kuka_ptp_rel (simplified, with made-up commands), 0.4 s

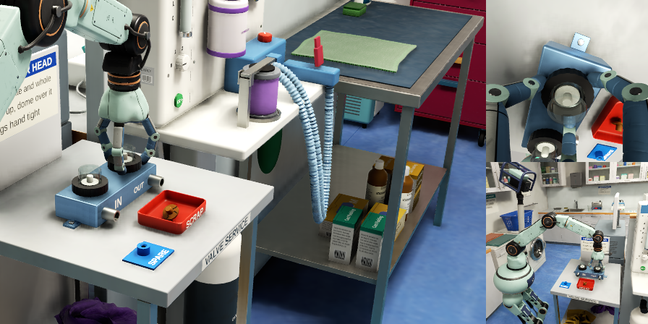R joints 3 41 66 1 64 108, 609 -28 960, 0 0 -100, -35 -94 0, 56, tips 0 -36 146, 34 16 146, -28 21 146. Torso joints 267. Camera -712 -575 1603, 89 21 -41, 26 -97 6

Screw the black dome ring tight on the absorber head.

PTP_REL {A1 0.01, A2 -0.26, A3 0.29, A4 -0.01, A5 -0.05, A6 -2.89}
GRIP(69.2)
SET_thumb({thumb_x -0.5, thumb_y -28.6, thumb_z 6.3})
SET_index({index_x 34.4, index_y 14.9, index_z 10.2})
SET_middle({middle_x -27.5, middle_y 23.9, middle_z 10.0})
